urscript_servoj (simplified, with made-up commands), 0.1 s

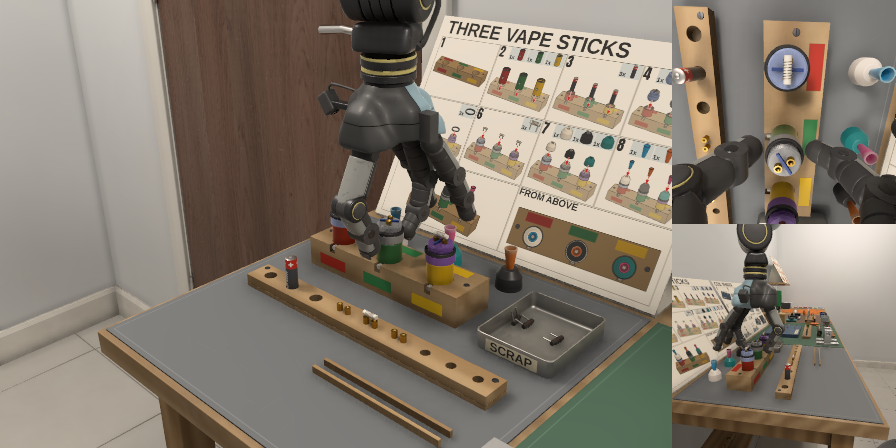R joints -11 38 10 107 -11 36 22, 670 206 75, 0 0 -100, 100 9 0, 40, tips 0 -33 176, 30 104 172, 0 31 178, -30 106 171. Torso joints 499. Camera 145 -393 448, 54 73 -42, 79 -61 -3
servoj([-0.1885, 0.6719, 0.1776, 1.8620, -0.1870, 0.6212, 0.3869])
rq_move(188)
set_thumb([0.000, -0.033, 0.176])
set_index([0.030, 0.104, 0.172])
set_middle([0.000, 0.031, 0.178])
set_ring([-0.030, 0.106, 0.171])
set_torso([0.499])

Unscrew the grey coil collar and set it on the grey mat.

servoj([-0.2594, 0.6649, 0.0852, 1.8623, -0.0904, 0.6152, 0.7169])
rq_move(183)
set_thumb([0.000, -0.034, 0.176])
set_index([0.030, 0.120, 0.161])
set_middle([0.000, 0.032, 0.178])
set_ring([-0.030, 0.120, 0.161])
